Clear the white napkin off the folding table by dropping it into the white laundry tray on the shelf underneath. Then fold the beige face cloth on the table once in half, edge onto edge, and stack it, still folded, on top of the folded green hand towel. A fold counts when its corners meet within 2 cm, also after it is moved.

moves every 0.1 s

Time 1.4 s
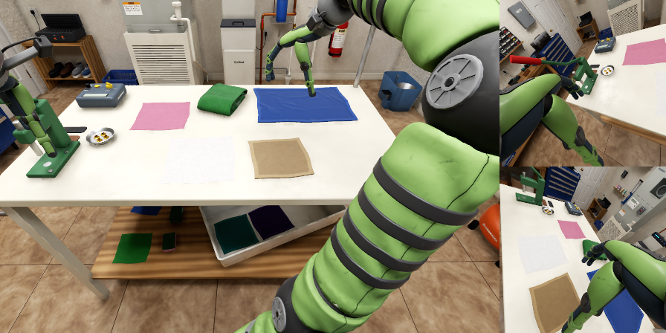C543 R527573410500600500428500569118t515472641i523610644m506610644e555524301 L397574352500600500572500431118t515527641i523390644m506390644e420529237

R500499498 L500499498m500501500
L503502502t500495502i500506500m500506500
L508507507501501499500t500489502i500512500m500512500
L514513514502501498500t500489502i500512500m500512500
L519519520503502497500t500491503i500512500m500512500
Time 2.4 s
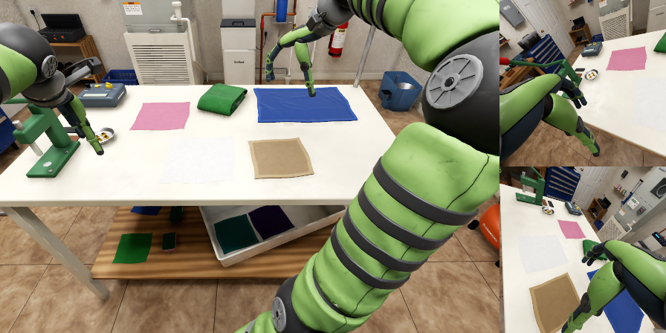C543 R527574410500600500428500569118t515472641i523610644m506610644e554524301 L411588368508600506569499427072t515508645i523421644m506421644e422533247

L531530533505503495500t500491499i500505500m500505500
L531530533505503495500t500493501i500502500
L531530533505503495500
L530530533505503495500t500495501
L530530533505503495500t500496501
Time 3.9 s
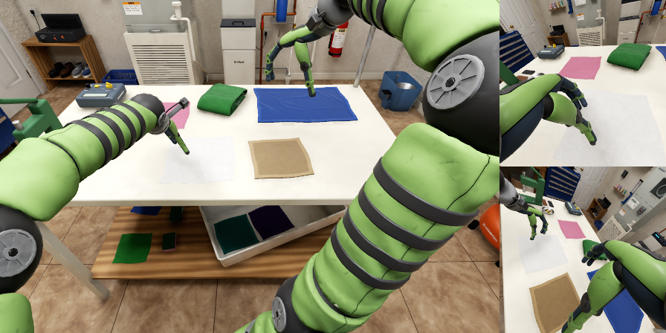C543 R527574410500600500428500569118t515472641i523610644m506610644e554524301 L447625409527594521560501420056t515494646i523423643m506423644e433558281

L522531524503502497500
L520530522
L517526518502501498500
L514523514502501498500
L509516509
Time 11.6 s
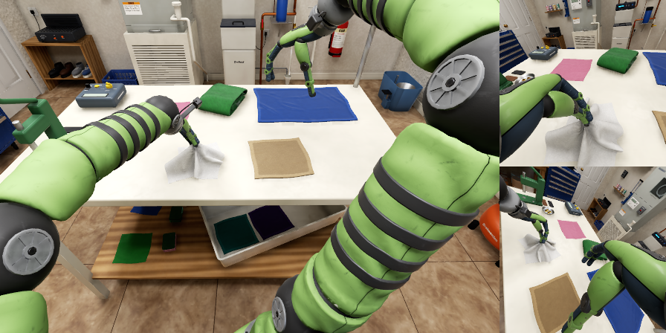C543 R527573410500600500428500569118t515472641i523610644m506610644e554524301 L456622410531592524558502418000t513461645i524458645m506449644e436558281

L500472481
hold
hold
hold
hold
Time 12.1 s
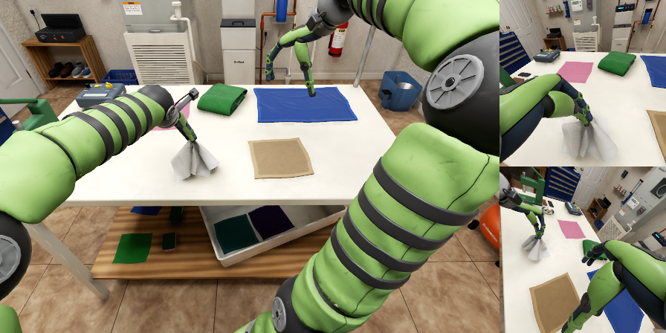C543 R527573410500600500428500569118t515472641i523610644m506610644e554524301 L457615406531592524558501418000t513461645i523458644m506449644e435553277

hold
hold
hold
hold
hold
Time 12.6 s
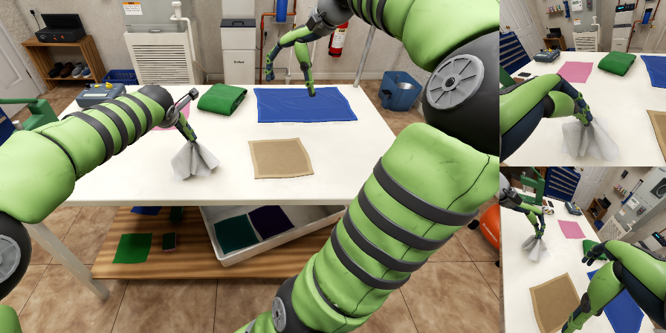C543 R527573410500600500428500569118t515472641i523610644m506610644e554524301 L456615406531592524558501418000t513461645i523458644m506449644e435553277

hold
hold
hold
hold
L505497487501505501500
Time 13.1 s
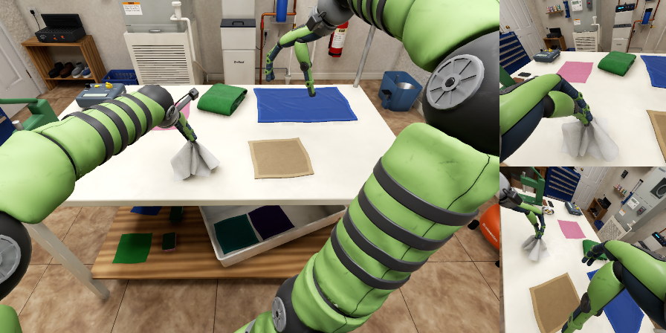C543 R527573410500600500428500569118t515472641i523610644m506610644e554524301 L457615406531592524558501418000t513461645i523458644m506449644e435553277

L510496476501510503500
L515495461502517505500
L519495452503521506500
L522495446503523506500
L523494444503524506500t502490499
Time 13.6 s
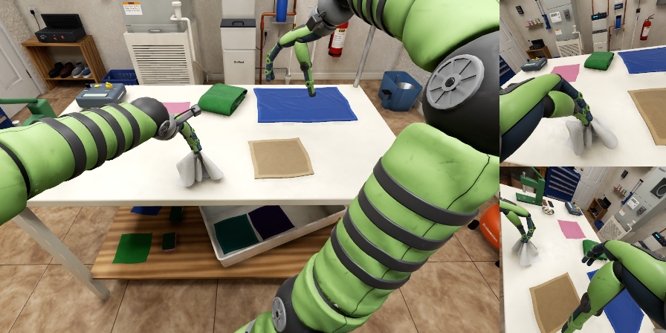C543 R527573410500600500428500569118t515472641i523610644m506610644e554524301 L463614390530593519536508407000t513461645i523458644m506449644e431543266

L524494444503525507500t502491499
L524495444502525507500t502489499i498507497
L525498446502525507500t503487499i497508496m500505498
L527501449502525506500t503485498i497509495
L530506454503525506500t503483498i496510495m499506498e478497484
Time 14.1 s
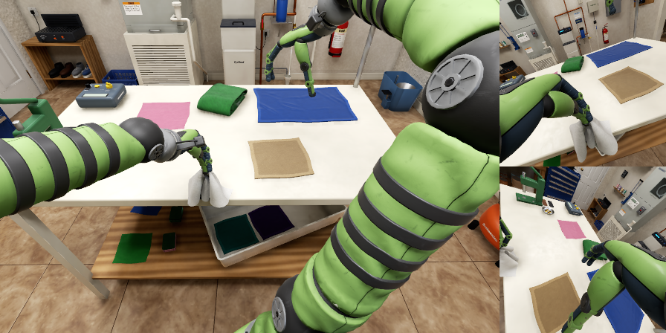C543 R527573410500600500428500569118t515472641i523610644m506610644e554524301 L473613368526596513501513401000t513461645i524459644m506449644e423536252

L532511459503525506500t503485498i497509496e480501492
L535516464503524506500t503484497i496509495e484505500
L538521469502524507500t503486498i497508496e489508508
L541527474502524507500t503492499i498505497m501504498
L544531479502525506500
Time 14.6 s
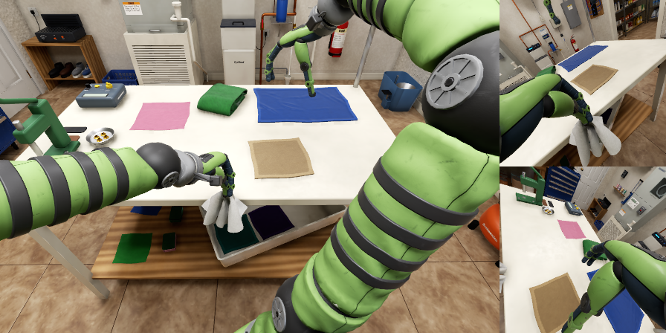C543 R527573410500600500428500569118t515472641i523610644m506610644e554524301 L488621355520598509467515407000t513461645i524459644m506449644e417537252

L546536483503525506500
L548540486503525506500
L549543487503524506500
L549547488503524506500
L545552490503522506500
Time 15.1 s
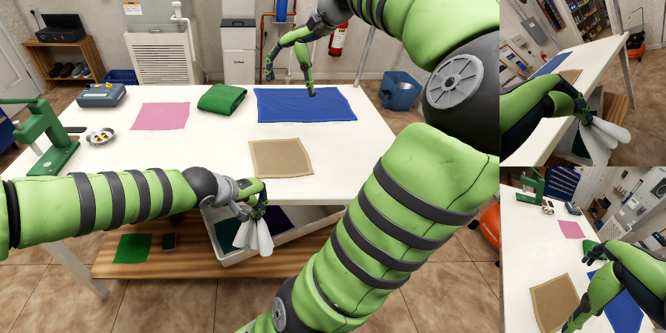C543 R527573410500600500428500569118t515472641i523610644m506610644e554524301 L505636351515599507439514422000t513461645i524459644m507448644e420546265

L541558492504520505500
L532563494504516503500
L523568496504511502500
L513571499503506500500
L506572501503502499500
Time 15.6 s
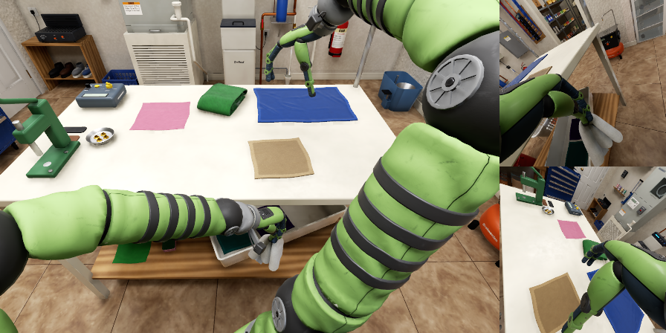C543 R527573410500600500428500569118t515472641i523610644m506610644e554524301 L518665349512599509423514438000t513461645i524459644m507448644e432556279

L499572504503499498500t502490499m499505498
L495571506503497497500t502491499
L492570511504496497500
L489568517505494497500
L486564526506492496500e540545523
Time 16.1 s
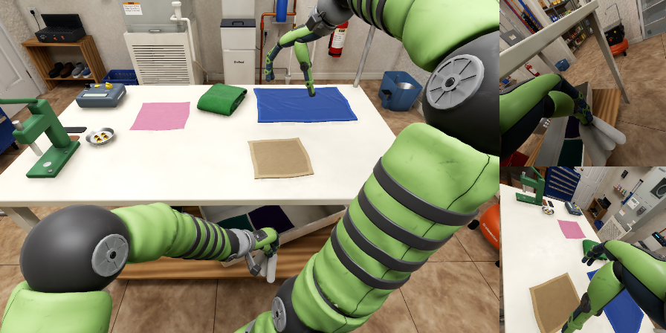C543 R527573410500600500428500569118t515472641i523610644m506610644e554524301 L516694354515598513427520435000t513460645i524459644m506448644e453565286

L484559535508490495500t503490499i497506497e533550523
L481549544510487494500t503488499i497507497m500506498e524552522
L479540552511485494500t503486498i497508496e517552520
L477528559512484494500t503484498i497509495m500507497
L477519563512483494500t504482497i496510494
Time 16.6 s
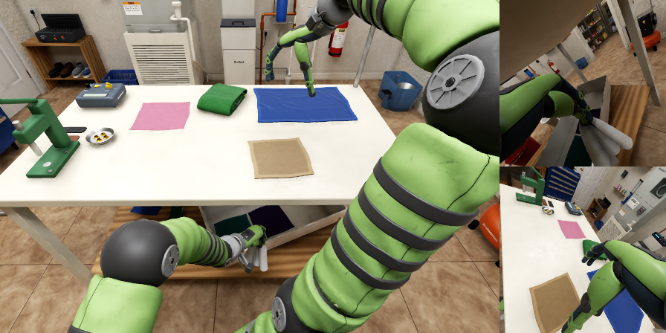C543 R527573408500600500428500569118t515472641i523610644m506610644e555524299 L509711369519595527440533427000t513460645i524460644m506448644e462585293

L477513565512483494500t504481497m500508496
L477509565513483494500
L477508566513483494500
L476507566513482493500
L477507567513482493500e504558507
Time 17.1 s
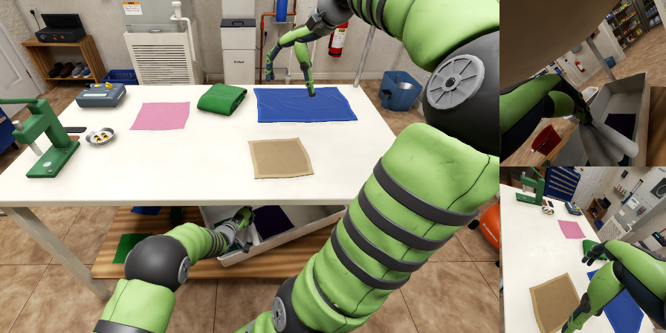C543 R527573408500600500428500569118t515472641i523610644m506610644e555524298 L499716400518586548463551422000t513460645i523461643m506448644e462604298

L478507566513482493500e505563505
L479507563512483494500
L480507559511484494500
L483505550510487495500
L487503539508489496500
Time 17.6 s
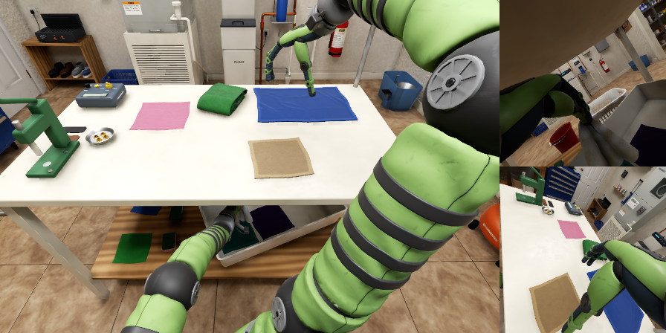C543 R527574411500600500428500569118t515472641i523610644m506610644e554525301 L490720427512577563484564425000t513460645i523461643m506448644e463631301

L491501524505493497500t503488499i498504497m500506497
L495499512503496498500t502503501i500493500m500499499
Lt502515502i501483501m500494500
Lt502519501i501484501m500493499
Lt502519501i501488501m500494500
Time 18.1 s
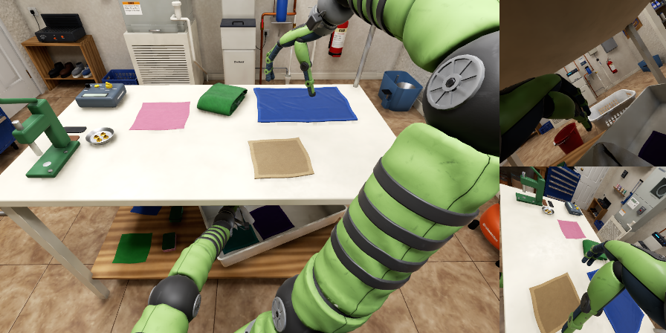C543 R527573408500600500428500569118t515472641i523610644m506610644e555524298 L489719429510574566489567427016t515474646i524444644m506442643e462642297

Lt501508500i499494500
Lt500502500
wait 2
L500499499
hold
Rt500503501i500497500m500497500 L501499497t500504500i500496500m500497500
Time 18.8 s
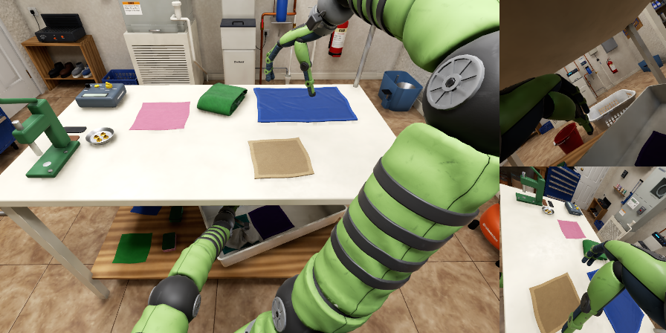C543 R527573408500600500428500569118t515472641i523610644m506610644e555524298 L488719429510574566489567427022t515478647i523440644m506440644e462642296

Rt500508502i500491500m500491500 L503497488498503501500t500509500i500491500m500491500
Rt500510502i500488500m500488500 L508495476496506502500t500512500i500489500m500489500
Rt500510503i500488500m500488500 L512492461493510504500
Rt500510501i500488500m500488500 L517491448491513505500
Rt500510500i500488500m500488500 L520490440489515506500
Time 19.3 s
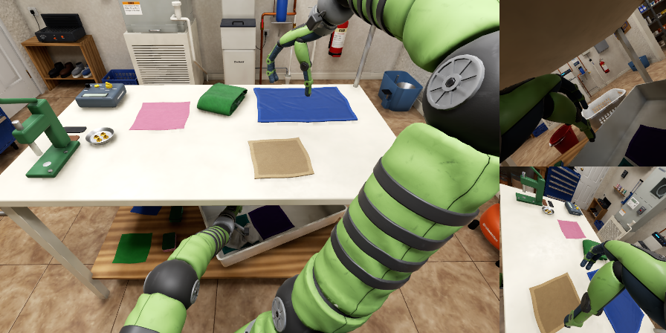C543 R527574411500600500428500569098t515484644i523596644m506597644e554525301 L491719424513577562482564425045t515489647i523429644m506429644e463626302

Ri500488500m500488500 L522490435488516506500
Rt500505500i500488500m500488500 L523489433488517506500
Rt500505501i500488500m500488500 L522490432488517506500e502443492
Rt500507499i500488500m500488500 L523490432488517506500
Rt500508499i500495500m500495500 L523490433487517506500
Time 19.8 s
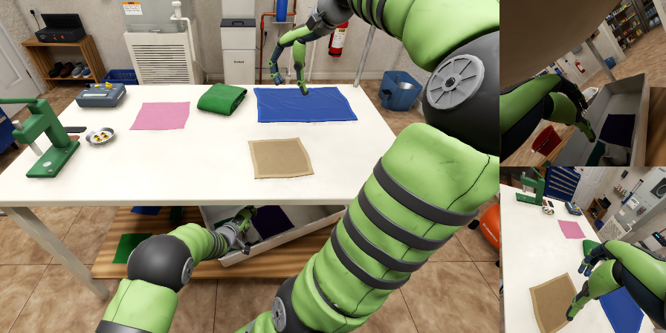C543 R527573408500600500428500569066t515494645i523575644m506576644e555524298 L501714393518588545458548423046t515490647i523429644m506429644e464600297

Rt500506500i500496500m500496500 L523489433487517506500
Rt500509501m500498500 L523486434487517506500
Rt500512501 L523480435488516506500
R500499499t500506501i500495499m500497499 L521473439488514506500e496453483
R501504499500502501500t500501500i500500499m500499500 L519462445489512505500e494449479
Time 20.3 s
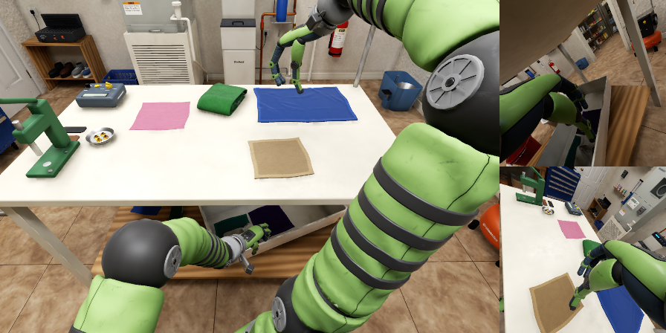C543 R527573408500600500428500569049t515508646i523571644m506572644e554524299 L510710368519594527440533427046t515490647i523429644m506429644e463582292

R503510500499504502500t500502500i500499500 L517452452489509504500
R505516501499507503500i500503500m500501500 L514442463491505503500
R506520501499508503500i500501501m500501500 L510435472492501502500
R506524502499509504500 L507430482493498501500
R507527502498510504500 L504428488494496500500
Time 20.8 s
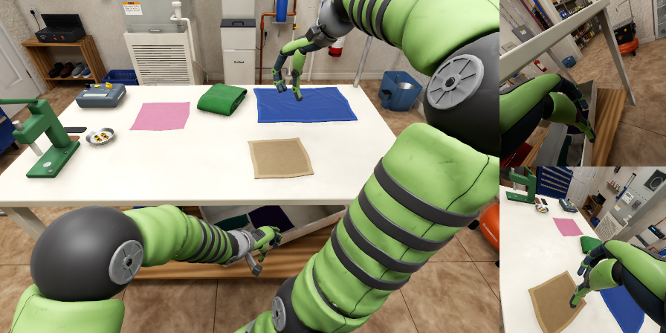C543 R528579411497600498433499574045t516511646i523571644m506571643e554524300 L515690353516598514433521429046t515490647i523429644m506429644e457561283

R508530503498511505500 L503427492496496499500
R509532503498512505500 L502427494496495499500
R509532503498513505500 L502427495496495499500
R508532502498513505500 L502427495496494500500
R508532502498512505500 L501426495496494500500
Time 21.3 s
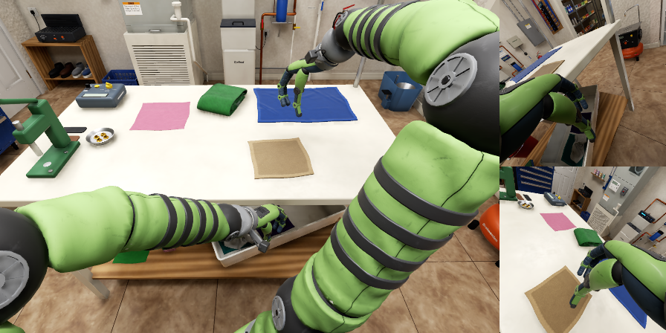C543 R531592413490599496446498584045t516511646i523571644m506571643e554525301 L517661350517598508438517424046t515490647i523429644m506429644e444547271

R508532502498512505500 L501426497496494499500
R508532503497512505500 L500427502496492498500
R509532503497512505500 L499430511495490498500e478493488
R509532503498512505500 L496437525495487497500
R511533503498512505500 L493448540494483496500
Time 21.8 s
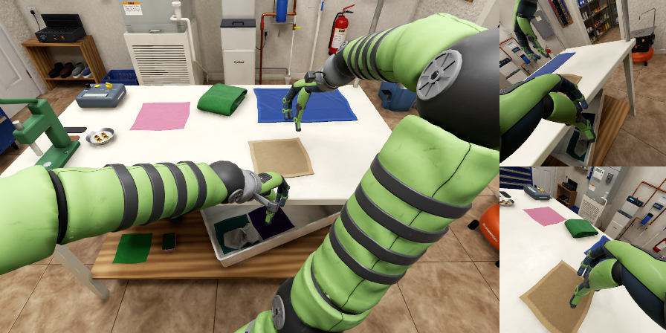C543 R534606414481598495462498593045t516511646i523571644m506571643e554525304 L517630353518598504449513415046t515490647i523429644m506429644e434542264

R511533504498512505500 L490464553494480495500
R511533505498511504500 L489478562494479494500
R512532505498510504500 L488492567495479494500
R513530505499509503500 L486500569495479495500
R514529506499508503500 L487505569496479495500
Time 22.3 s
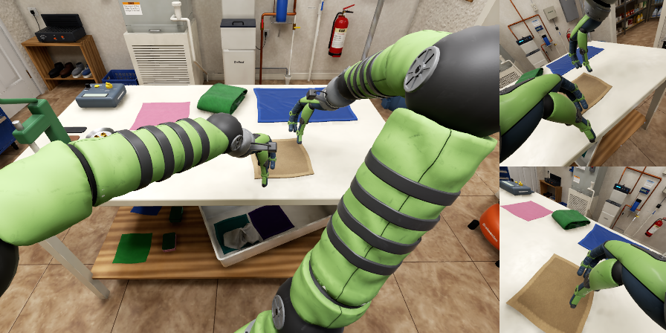C543 R539620417474596495477499597045t516511646i523571644m506571643e554526310 L512621377524597501475508403046t515490647i523429644m506429644e439549274

R515528506499507503500 L487508569496479495500
R515527506499506503500 L488511567497480495500
R515525506499505502500 L489516564497482495500
R513522506499504501500 L491522557498484495500
R512518505500503501500 L494528550498486495500
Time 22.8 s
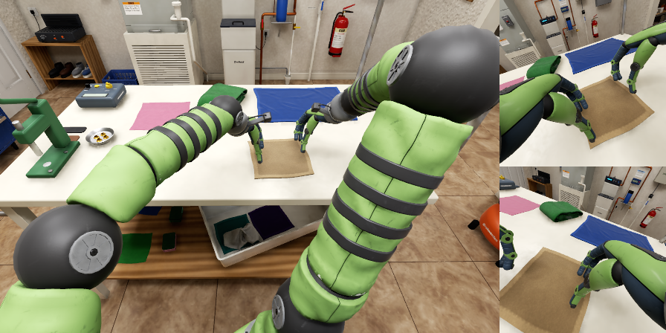C544 R545638418470595496487500599045t516511646i523571644m506571643e553535316 L508633403531595502500502400046t515490647i523429644m506429644e450577289

R510514505500502501500 L496528539499489496500
R510511504500502501500 L498524528499493497500
R506507502 L499515516500496499500
hold
R501501499 L499502501501499500500
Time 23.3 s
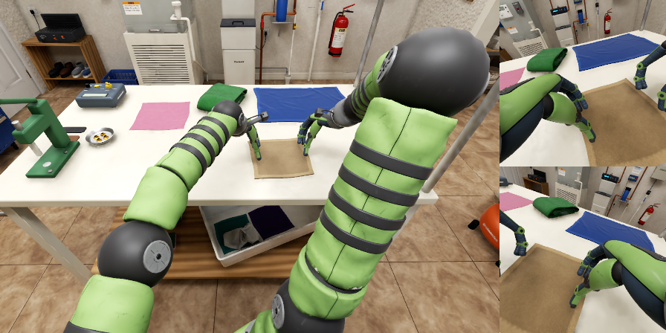C543 R547636422469595496488500599045t516511646i523571644m506571643e553530323 L507636416534594504512500401046t515490647i523429644m506429644e459589297

hold
hold
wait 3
R500498498
R500497497
hold
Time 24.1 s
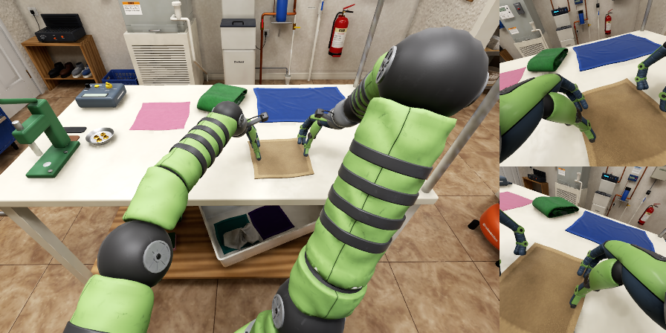C544 R548643420469595497489500599045t516511646i523571644m506571643e553537321 L507643415534594504511501401046t515490647i523429644m506429644e458595296

hold
hold
hold
R500503499 L501504498
R500508499 L501509498
R500513499 L502513498
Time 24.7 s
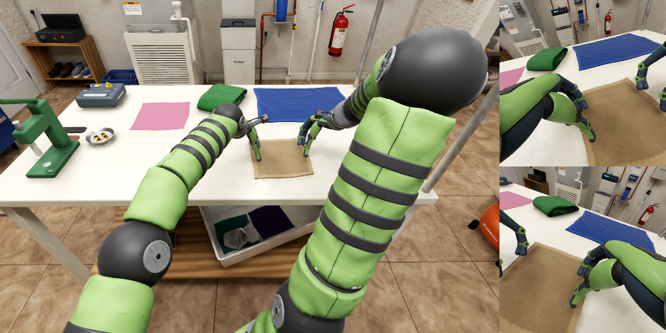C544 R548644420469595497489500599045t516511646i523571644m506571643e553537321 L507644415534594504511501401046t515490647i523429644m506429644e458595296

R500514499 L501514499
R501514499 L502514499
R501513499 L501513499
L501509498
hold
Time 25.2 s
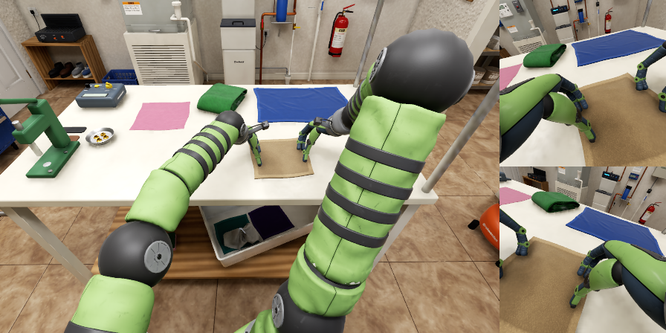C544 R548649420469595497489500599045t516511646i523571644m506571643e552538325 L508649415534594504511501401047t515490646i523429644m506429644e458596297

R500501498t499499500
hold
Lt500500499
hold
Rt499505500i500494500m500496501 Lt500495500i500505500m500505500
Lt500495500
Ri500494499 Lt499495500i500505500
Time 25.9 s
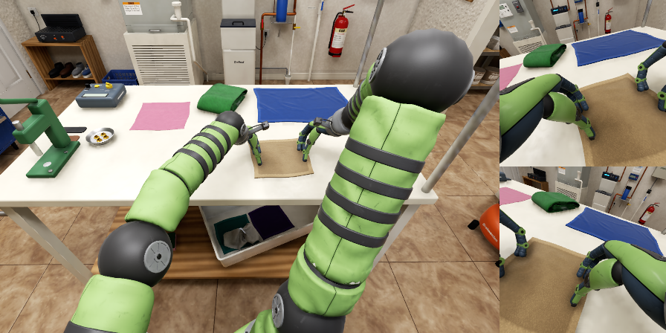C543 R548642422469595496488500599038t515514646i523566644m506568644e553531326 L507642416534594505512501401038t516486646i523433644m506432643e459589297

Rt500505500i500494500m500495500 Lt499495500i500505500m500505500
Rt500505500i500495500m500495500 Lt499495500i500505500m500505500
Rt500505500i500495500m500495500 Lt499495500i500505500
Rt499505500i500495500m500496501 Lt499495500i500505500m500505500
Rt499505500i500495500m500496501 Lt499495500i500505500m500504500
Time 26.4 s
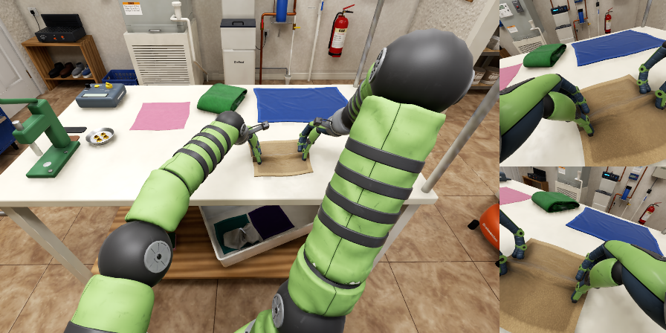C543 R548642422469595496488500599026t516519647i523559644m506562643e553531326 L507642416534594505512501401027t515480647i523440644m506438643e459589297

Rt499505500i500495500m500496500 Lt500495500i500505500m500505500
Rt499505500i500495500m500495500 Lt500495500i500505500m500504500
Rt499505500i500495500m500495500 Lt500495500i500505500m500504500
Rt500505500i500495500 Lt499495500i500505500m500504501
Rt500505500i500494500m500496501 Lt499495500i500505500m500504501
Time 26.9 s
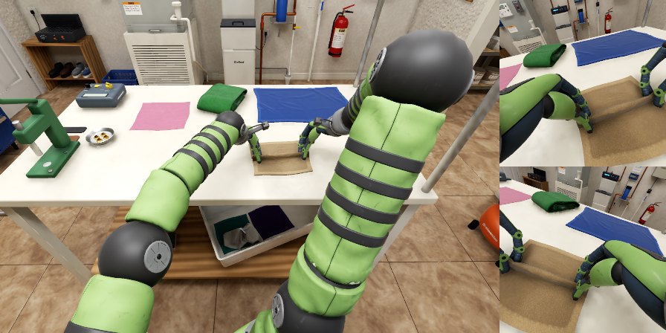C543 R548642422469595496488500599013t515524647i523551644m506555643e553531326 L507642416534594505512501401013t515475647i523448644m506445644e459589297

Rt500505500i500494500m500496501 Lt499495500i500505500m500505500
Rt499505500i500494500m500496501 Lt500495500i500505500m500505500
Rt499505499i500494499m500495500 Li500506500m500505500
Ri500494499m500495500 Lt500495499i500506499m500505500
Rt499500500m500495500 Li500507499m500505500
Rt500504500i498496498m499499499 Lt499500500i500504499m500506500
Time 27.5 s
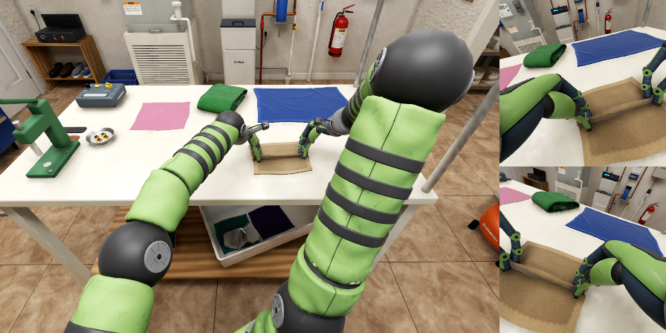C543 R548642422469595496488500599005t515527646i525544645m507549644e553531326 L507642416534594505513501401004t515472646i524454645m507452644e459589297

Rt500511500i497493497m499497499 Lt500497500i498504498m499502499
Rt501518499i496490495m499496498 Lt500489500i497508496m499504498
Rt501519499i496489495m500495498 Lt501482499i496511495m499504497
Lt501481499i497512494m500506497
hold
R501500498 L500501499
L500500499
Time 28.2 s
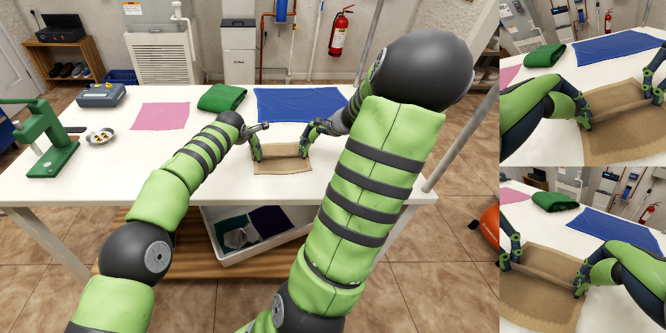C543 R548642422469595496488500599003t515528646i523544645m506548643e553531326 L507642416534594505513501401002t515472646i525456644m506453644e459589297

R501499499
L500499498
R501494497 L500494496
R501485494 L500485493
R501472489 L501472489
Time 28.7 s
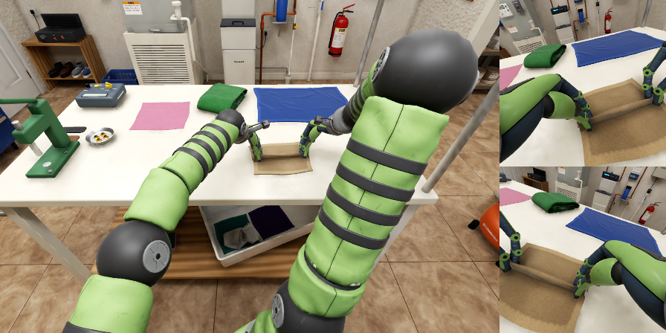C543 R548641422469595496488500599003t514528646i523544645m506549643e553532326 L508641416534594505512500401002t515472646i525456644m506453644e459589297

R501460485 L501459485
R502453480 L501453480
R503452474 L502453474
R505457466 L503458466e484451477
R506465459 L504465458
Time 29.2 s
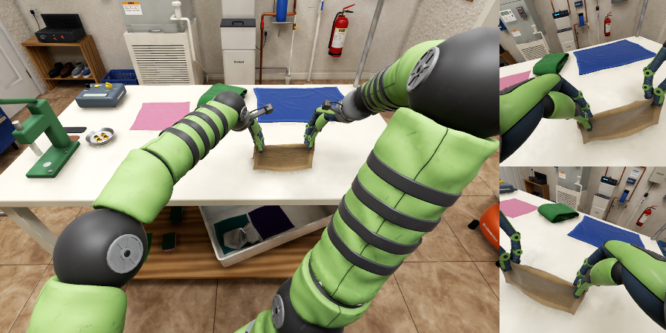C544 R550630410469595497489500599003t514528646i523544645m506549643e554533307 L509630405534594505511501401002t515472646i525456644m506453644e454580290

R507472453 L504472452
R506478450 L504478449
R506483453e495496454 L503483452
R505487461 L503487460
R504492473 L501492472
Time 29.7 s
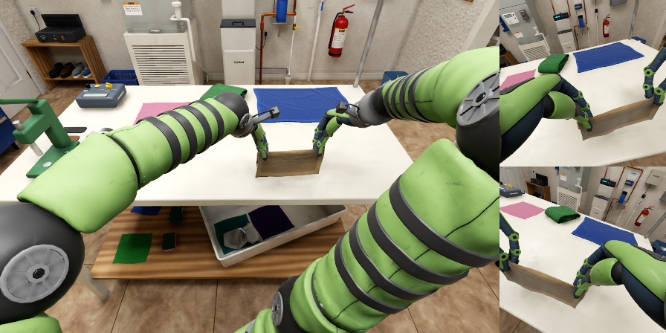C543 R551615394469595497488500599003t514528646i523544645m506549643e555524289 L511615389534594505513501401002t515472646i525456644m506453644e449552277

R502495485
hold
L499499498
hold
hold
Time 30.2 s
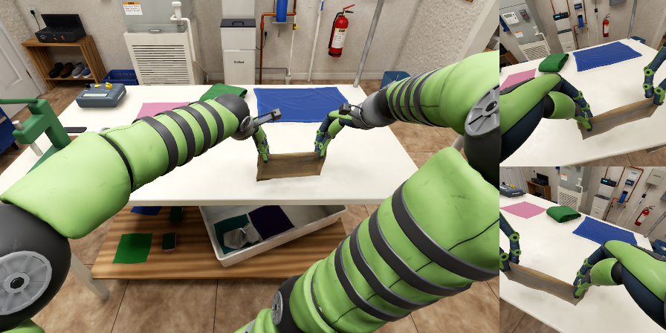C543 R552615392469595496488500599003t514528646i523544645m506549643e554524285 L511615386534594505512501401002t515472646i525456644m506453644e449549274

hold
hold
hold
hold
R501510501 L499509501
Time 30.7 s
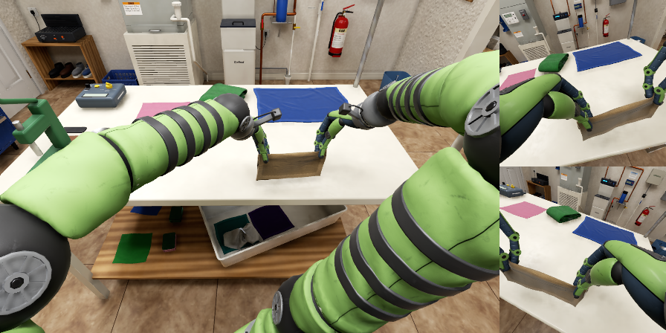C543 R552615392469595496488500599003t514528646i523544645m506549643e554524285 L511615386534594505512501401002t515472646i525456644m506453644e449549274

R500520504 L498520504
R500530509 L498530509
R499533514 L497534515
R498531521 L496532522
R497528527 L495528528
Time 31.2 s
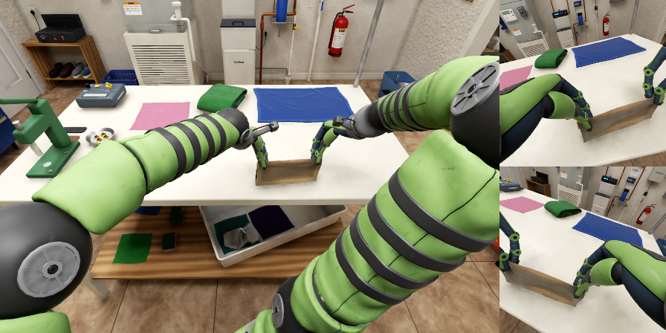C543 R551626397469595496488500599002t514528646i523544645m506548643e557524293 L510626391534594505512501401002t515472646i525456644m506453644e450554278

R497525531 L495525531
R497523533 L495524533
R497523534 L495524534
R497523534 L495523534
R497521532 L495521533
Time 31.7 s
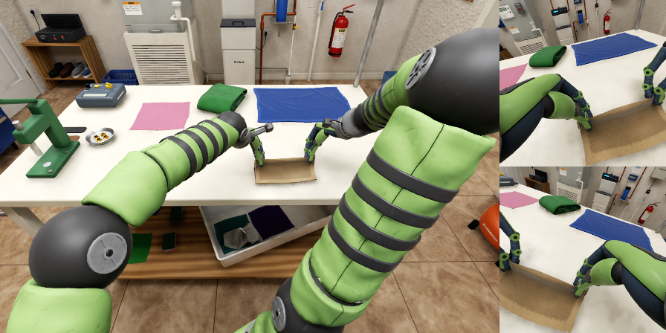C543 R549636410469595496487500599002t514528646i523544645m506547643e556527311 L509636404534594504512500401002t515472646i525456644m506453644e452568288

R497516529 L495517529i496510495m499505497
R498510520t501512500i499495496m500501499 L496511520t500488499i497504496m499500498
Rt501501500i500507498m500508500 L497505511t500499500i499493498m500492499
Rt501494500i500516500m500512501 Lt500507500i500486499m500487500
Rt500491500i500514499m500511501 Lt500510500i499487499m500489500
